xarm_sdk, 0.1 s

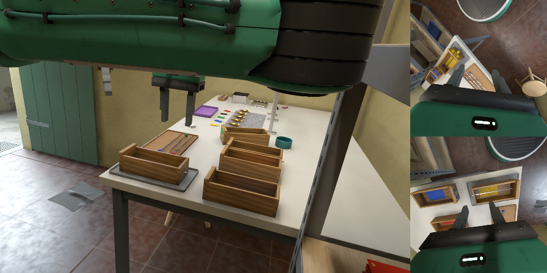R 419 -378 171, 0 0 -100, -11 99 0, 50. L 511 -90 180, -20 -29 -93, 70 62 -35, 66. Camera -102 -657 358, 87 34 -36, 39 -92 9
right.set_servo_cartesian([419.3, -378.4, 171.3, -179.9, -0.1, -174.0])
right.set_gripper_position(387)
left.set_servo_cartesian([510.8, -90.0, 179.6, -159.5, 4.6, 133.3])
left.set_gripper_position(509)

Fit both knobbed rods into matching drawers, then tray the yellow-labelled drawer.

finish()
